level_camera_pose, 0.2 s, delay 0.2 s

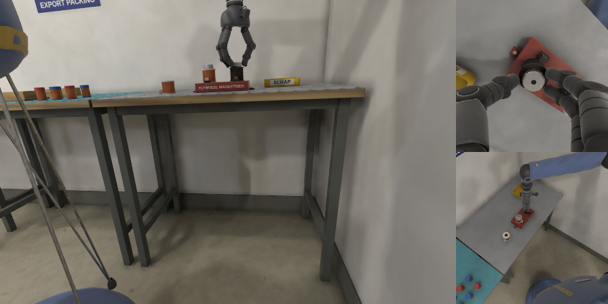R 37 -63 913, 0 100 1, -91 0 -42, 41, tips 0 -32 176, 15 31 178, -15 31 178. Base. Camera 845, -2 31 95, 100 5 0
R509484478500600501409500458041t500500500i500500500m500500500 B500500500

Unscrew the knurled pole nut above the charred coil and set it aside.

R509484478500600500407500536041i500499500
